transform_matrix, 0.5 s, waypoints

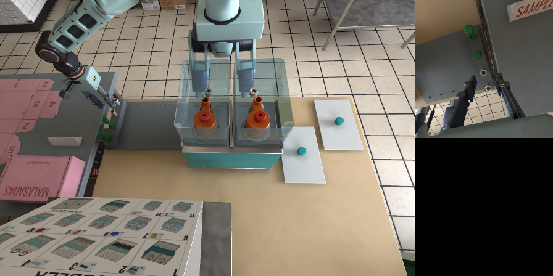R 385 -478 127, 1 0 -100, 0 -100 0, 43. Base. Camera 829 16 780, -41 -9 -91, -5 100 -7
matrix: 1.000 -0.003 0.008 0.385 -0.003 -1.000 -0.003 -0.478 0.008 0.003 -1.000 0.127; gripper: 0.043
base: 0.000 0.000 0.000

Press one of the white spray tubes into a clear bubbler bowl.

matrix: 1.000 -0.002 0.008 0.385 -0.002 -1.000 -0.005 -0.477 0.008 0.005 -1.000 0.127
base: 0.001 -0.004 -0.001
